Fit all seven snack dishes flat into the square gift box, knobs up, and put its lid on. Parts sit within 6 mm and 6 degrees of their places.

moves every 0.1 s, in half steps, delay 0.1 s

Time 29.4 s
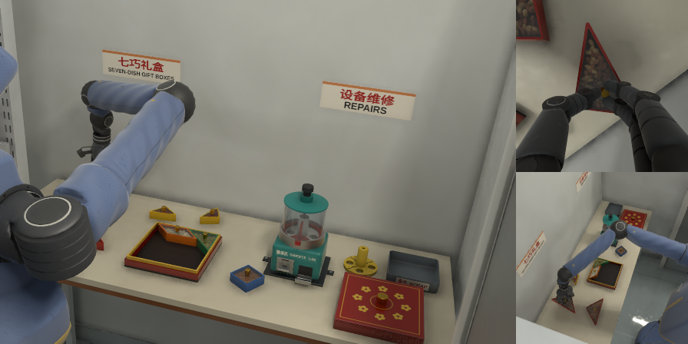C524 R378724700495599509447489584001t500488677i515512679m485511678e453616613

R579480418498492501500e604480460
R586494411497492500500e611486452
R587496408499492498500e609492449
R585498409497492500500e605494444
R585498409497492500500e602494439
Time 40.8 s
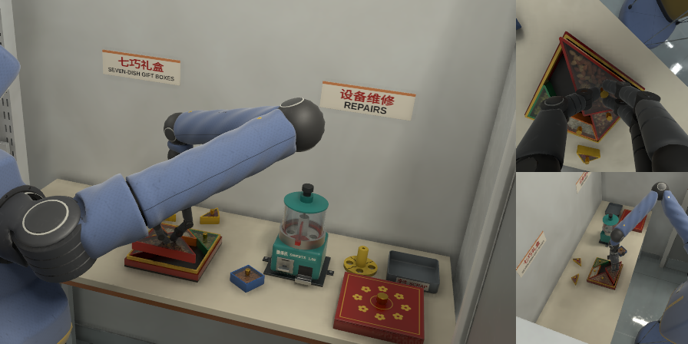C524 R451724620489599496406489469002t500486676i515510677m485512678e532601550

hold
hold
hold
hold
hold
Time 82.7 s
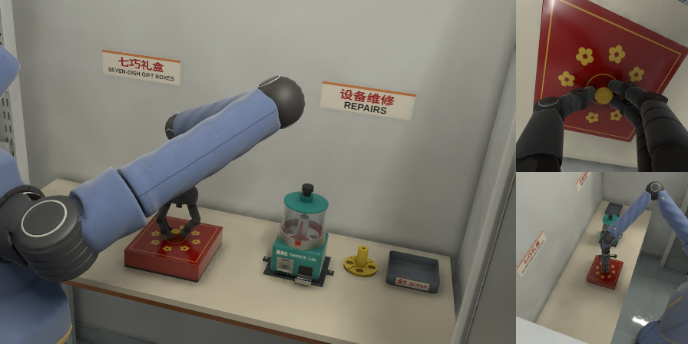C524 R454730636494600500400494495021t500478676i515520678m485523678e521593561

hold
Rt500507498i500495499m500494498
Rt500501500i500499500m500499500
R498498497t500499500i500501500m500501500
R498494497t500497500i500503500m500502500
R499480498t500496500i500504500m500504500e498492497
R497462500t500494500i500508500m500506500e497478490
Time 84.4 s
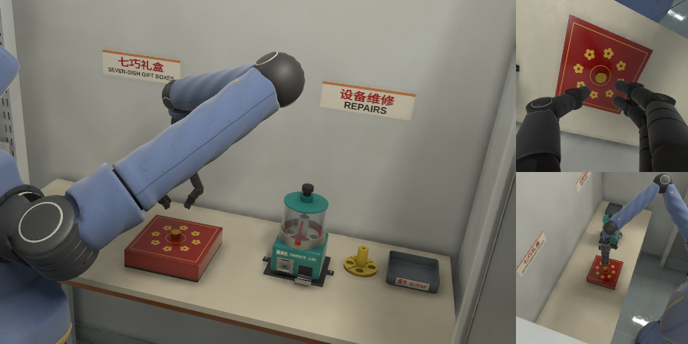C524 R454703636494600500400494495040t500468677i515531678m485530678e518577552

hold
hold
hold
hold
hold
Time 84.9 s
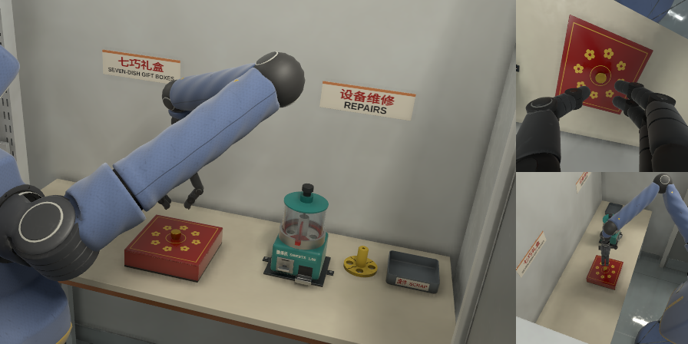C524 R454703636494600500400494495040t500468677i515531678m485530678e518577552

hold
hold
hold
hold
hold
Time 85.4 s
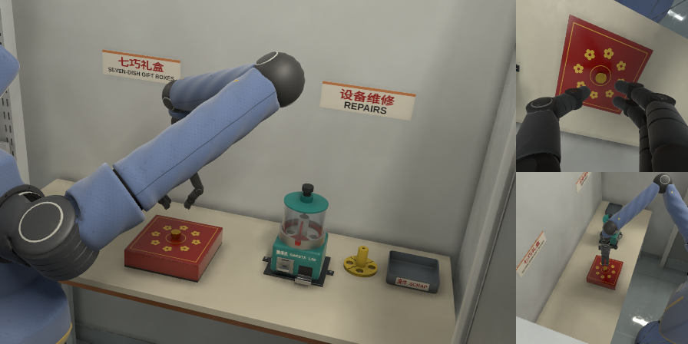C524 R454703636494600500400494495040t500468677i515531678m485530678e518577552

done
